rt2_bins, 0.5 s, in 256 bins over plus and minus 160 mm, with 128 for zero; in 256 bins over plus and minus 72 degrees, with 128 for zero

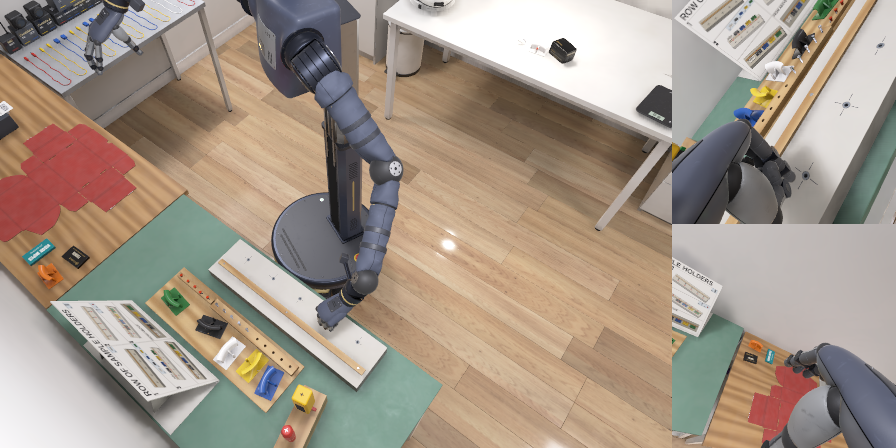R 512 -89 624, 0 0 -100, 98 17 0, 96, tips 15 -12 123, 21 106 124, 4 106 125, -13 107 122, -28 104 102. L 270 632 81, 1 0 -100, -100 9 0, 0, tips 21 -44 80, 17 -48 125, 6 -44 74, -10 -40 66, -22 -38 60. Base. Camera 471 1151 1444, -23 -50 -84, -88 47 -3

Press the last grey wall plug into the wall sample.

0 128 128 128 128 128 128 0 128 128 128 128 128 128 128 128 128 128 128 128 128 128 128 98 196 128 128 128 173 255 128 128 128 128 128 128 128 128 128 128 128 128 128 128 128 128 128 128
